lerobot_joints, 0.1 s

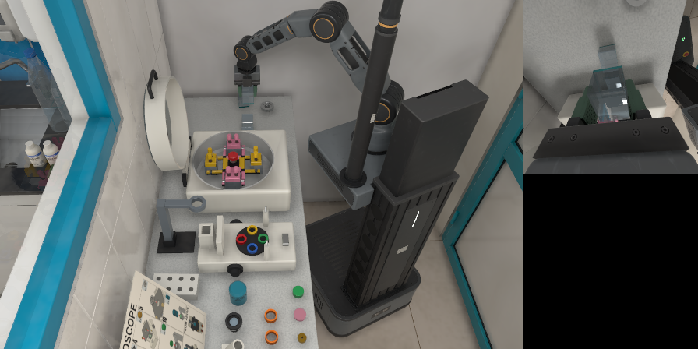R joints -38 36 91 0 53 62, 462 307 189, 0 0 -100, -41 -91 0, 44. Torso joints 557. Base. Camera -785 834 1228, 60 -28 -75, -43 -90 0
{"j1.pos": -37.5, "j2.pos": 36.4, "j3.pos": 90.6, "j4.pos": -0.4, "j5.pos": 52.9, "j6.pos": 61.9, "grip.pos": 47, "t1.pos": 556.8, "forward.pos": 0.0, "left.pos": 0.0, "turn_left.pos": 0.0}

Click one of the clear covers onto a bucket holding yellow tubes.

{"j1.pos": -43.8, "j2.pos": 30.4, "j3.pos": 98.3, "j4.pos": -0.2, "j5.pos": 51.5, "j6.pos": 68.1, "grip.pos": 36, "t1.pos": 556.8, "forward.pos": 0.1, "left.pos": 0.0, "turn_left.pos": 0.0}
